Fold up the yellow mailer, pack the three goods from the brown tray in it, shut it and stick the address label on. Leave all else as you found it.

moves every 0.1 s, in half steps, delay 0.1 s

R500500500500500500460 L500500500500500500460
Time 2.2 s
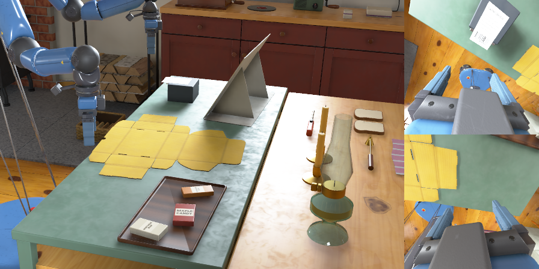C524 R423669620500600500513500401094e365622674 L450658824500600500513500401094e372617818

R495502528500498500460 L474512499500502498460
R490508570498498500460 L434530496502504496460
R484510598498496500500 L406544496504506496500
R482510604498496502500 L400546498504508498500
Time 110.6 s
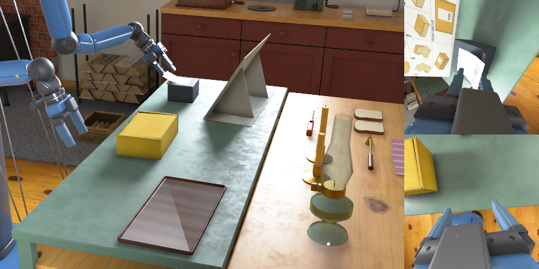C524 R409681642542591493483500401094e308634670 L471683820565574486427567516036e372639776

hold
hold
hold
hold
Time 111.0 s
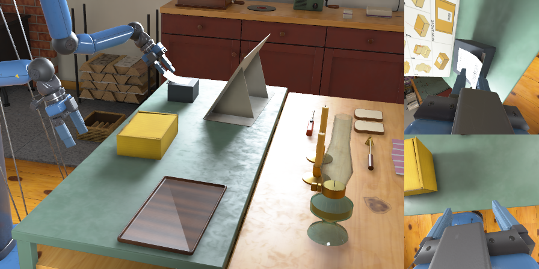C524 R409681642542591493483500401094e308634670 L471683820565574486427567516019e372639776

hold
hold
hold
hold
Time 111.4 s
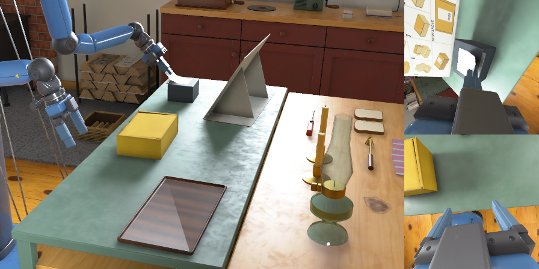C524 R409681642542591493483500401094e308634670 L471683820565574486427567516000e372639776

hold
L502474499
L506446498
L512424499
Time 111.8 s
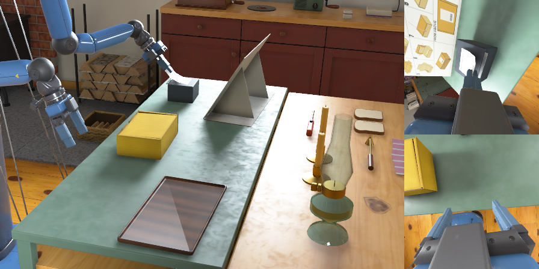C524 R409681642542591493483500401094e308634670 L471679820566574486427567516000e372639777

L514416490
L505438453
L494470412
L489484395
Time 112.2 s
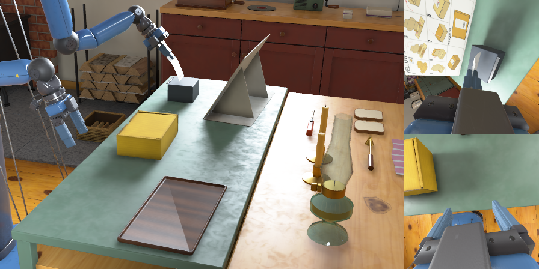C524 R409681643542591493483500401094e308634670 L473665813565574486427567516000e373639776

L489486393
L487490394
L487494396
L490498397
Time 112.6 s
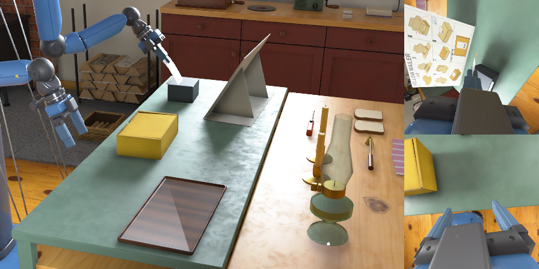C524 R409681642542591493483500401094e308634670 L470662790565574487427567516000e363641768

L489500395
L487500394
L487498394
L489498395
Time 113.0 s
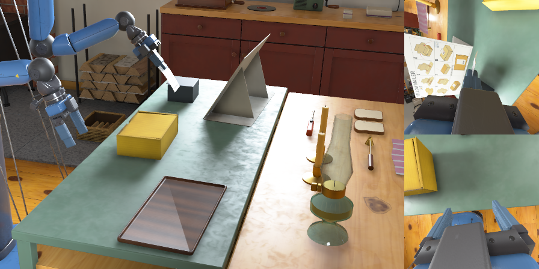C524 R409681642542591493483500401094e308634670 L467662766565575487427567516000e354641765

L489500395
L489500395
L489500395
L489500395
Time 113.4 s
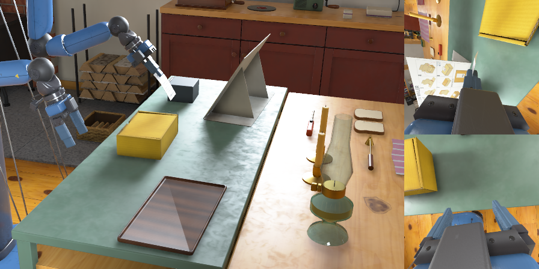C524 R409681642542591493483500401094e308634670 L465662743566574487427567516000e351640768

L487500394
L487500394
L489500393
L489500395
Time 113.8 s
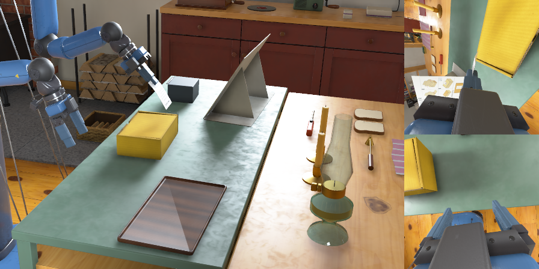C524 R409681642542591493483500401094e308634670 L462662719566574487428567516000e357641768

L489500395
L489500395
L489500401
L491498440
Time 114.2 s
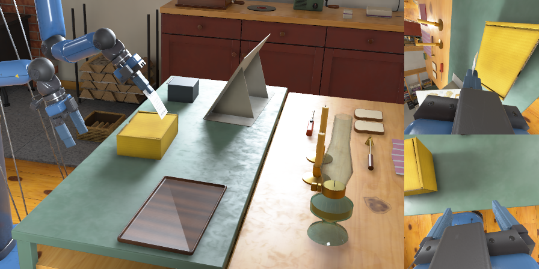C524 R409681642542591493483500401094e308634670 L460662696566574487428567516000e366640760

L496498480
hold
hold
hold
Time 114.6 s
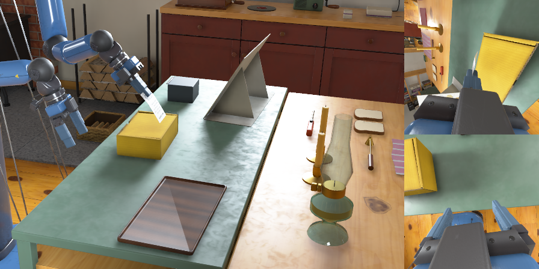C524 R409681642542591493483500401094e308634670 L459662691566574486427567516000e369640756

hold
L502536499
L502566499
L487560506
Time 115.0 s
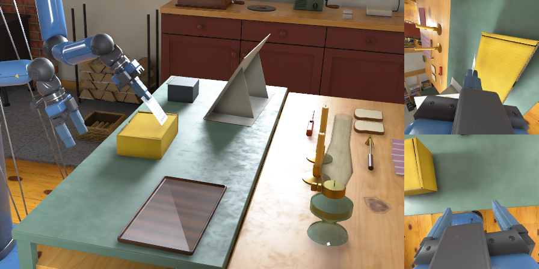C524 R409681642542591493483500401094e308634670 L459667691565574486427567516000e369640757

L471540508
L465536508
L469538507
L476540505
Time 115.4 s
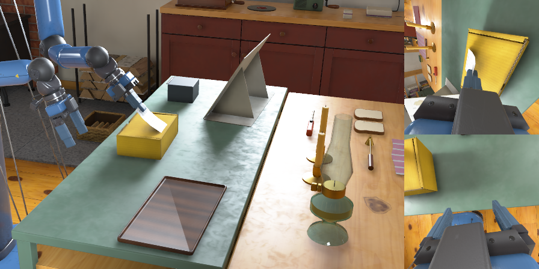C524 R409681642542591493483500401094e308634670 L454677693566574486427567516000e364641761

L482540503
L488536501
L494530502500498500513
L498518501
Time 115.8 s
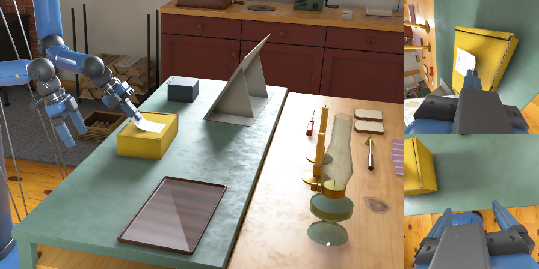C524 R409681642542591493483500401094e308634670 L450685693566574486428567516000e362641764

hold
hold
hold
hold
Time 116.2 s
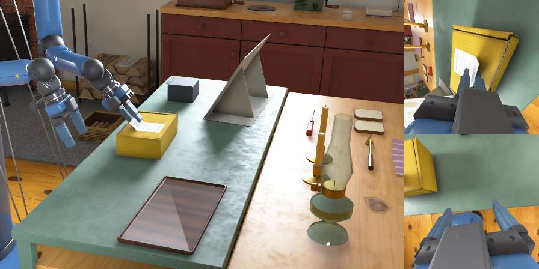C524 R409681642542591493483500401094e308634670 L450687693566574487427567515013e362641764

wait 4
L498498501
hold
hold
hold
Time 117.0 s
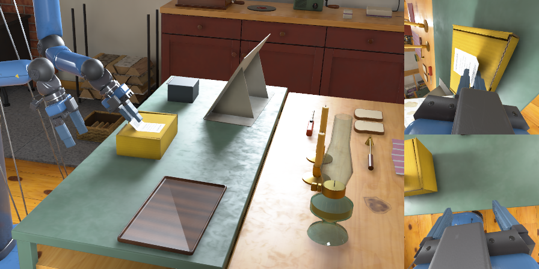C524 R409681642542591493483500401094e308634670 L450687693566574487427567515013e362641764

L477472507
L455446511
L465446508
L492460502501500502487
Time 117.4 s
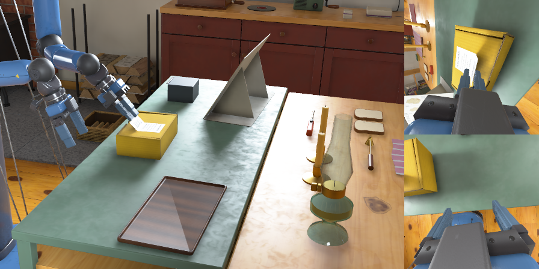C524 R409681642542591493483500401094e308634670 L445681694566574487427567515013e359641767

L533484493502500516500
L568504485506500529500
L582522481508500535500
L578534482508500535500
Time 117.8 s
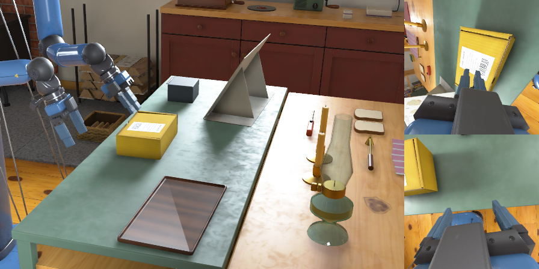C524 R409680643542590493483500401094e308634670 L451676693557581488420558517013e366640759

L575540485508500535500
L565538488507500533500
L538532494504500520500
L512526499500500506500
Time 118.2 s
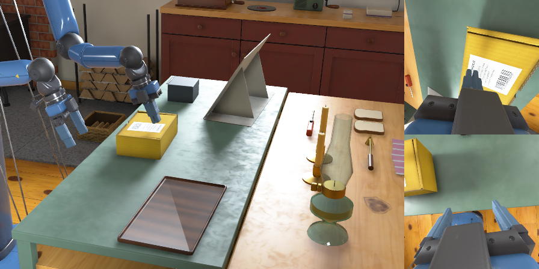C524 R409681642542591493483500401094e308634670 L467685690533594494408534519000e386634744

L498518501
L498508501
L496494501
L488482501
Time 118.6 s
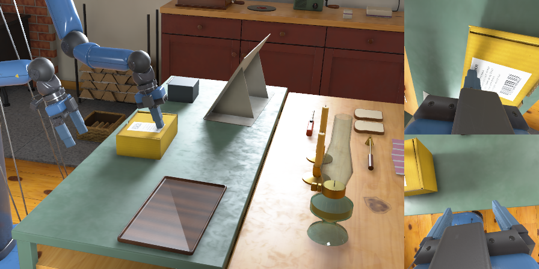C524 R409681643542590493483500401094e308634670 L469689689531595493407531519000e389633743

L462482506
L439494513
L455510511
L483520505
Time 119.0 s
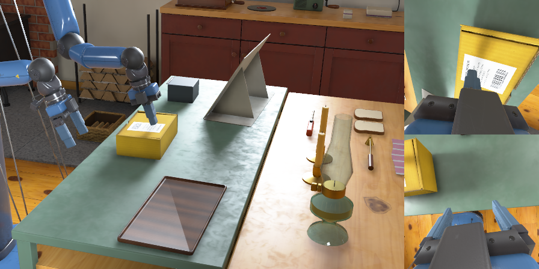C524 R409681642542591493483500401094e308634670 L462686691530595494407531519000e383636746

L498520501
L502512499
L499494498
L492480500
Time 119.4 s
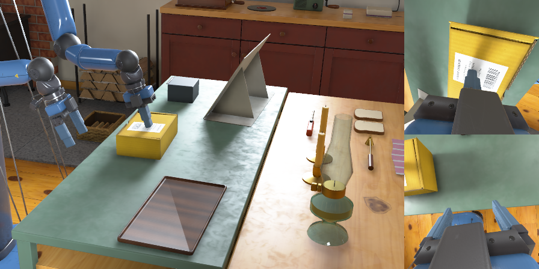C524 R409681643542590493483500401094e308634670 L459689692530595494407531519000e381636747

L465480508
L439494513
L453510511
L485520504
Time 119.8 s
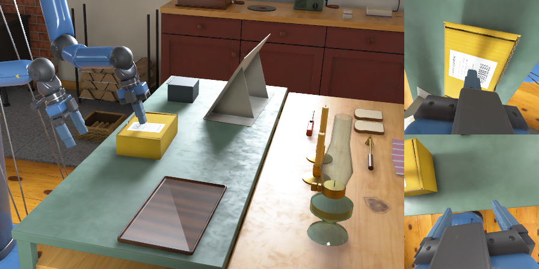C524 R409681642542591493483500401094e308634670 L452686693530595494407531520000e376638751

L500520500
L502514499
L502508499
hold
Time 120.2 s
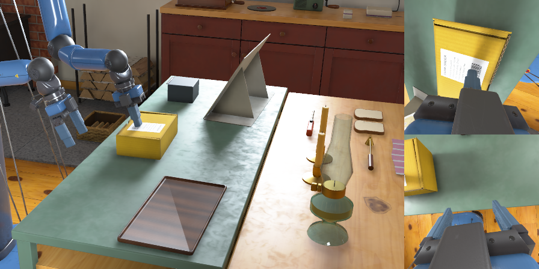C524 R409681642542590493483500401094e308634670 L450689694531595494407531519000e375639752

hold
L502478499
L497452503501500502540
L475444524500500500540
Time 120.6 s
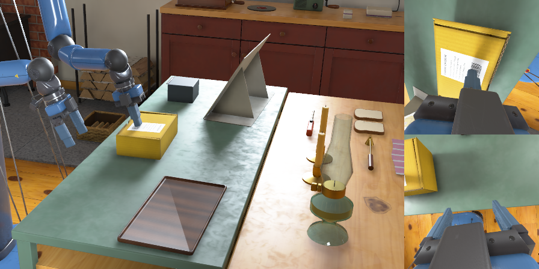C524 R409681642542590493483500401094e308634670 L450688694530595494407531519000e375639752

L451452549500500500540
L439464565500500500540
L434476568500500500540
L434484568500500500540
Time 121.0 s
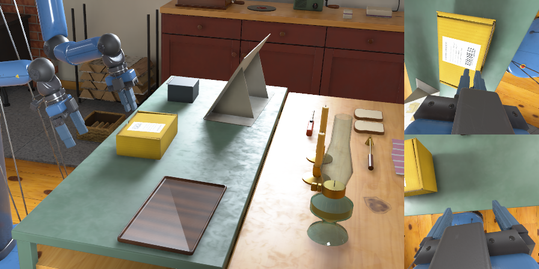C524 R409681642542591493483500401094e308634670 L442677702530595494407531519021e367640759

L436488568500500500540
L436486568502500501540
L439484563502500501530
L463490539
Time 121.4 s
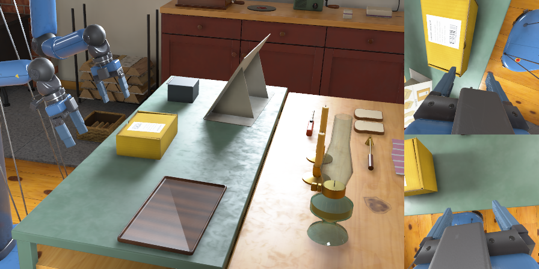C524 R409681642542591493483500401094e308634670 L427674717530595494407531520078e353640773

L487496514
hold
hold
hold
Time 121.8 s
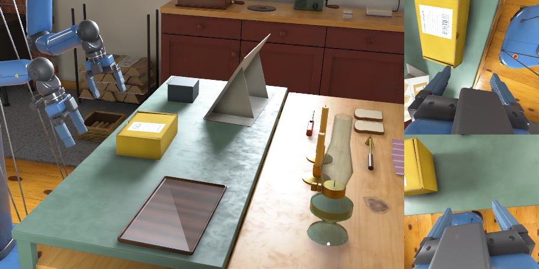C524 R409681643542590493483500401094e308634670 L422672723530595494407531520094e348639777

hold
hold
hold
hold
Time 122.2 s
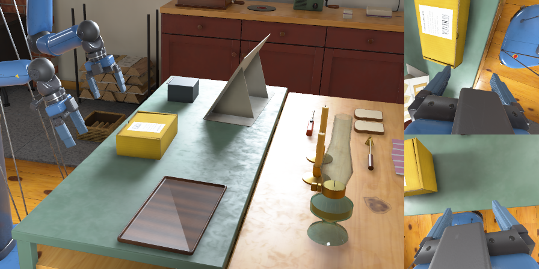C524 R409681642542591493483500401094e308634670 L422672722530595494407531520094e348639777

hold
hold
hold
L500500500
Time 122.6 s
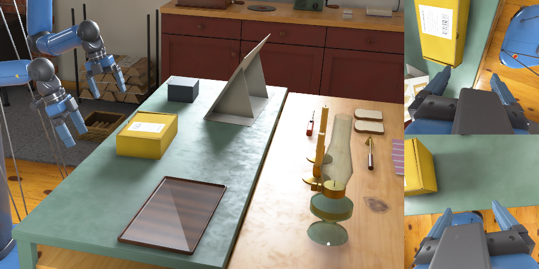C524 R409681642542591493483500401094e308634670 L422672722530595494407531520094e348639777

hold
hold
hold
hold
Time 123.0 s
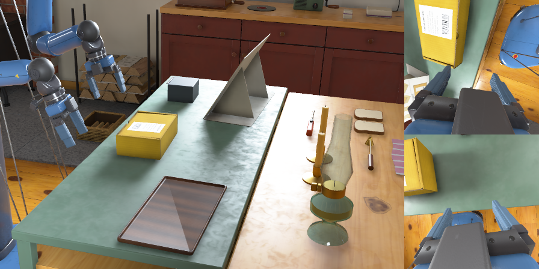C524 R409681642542591493483500401094e308634670 L422672722530595494407531520094e348639777

hold
hold
hold
hold
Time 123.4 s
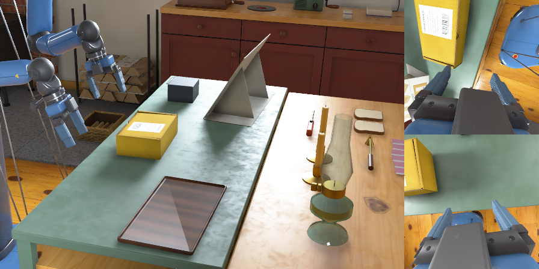C524 R409681642542591493483500401094e308634670 L422672722530595494407531520094e348639777

done
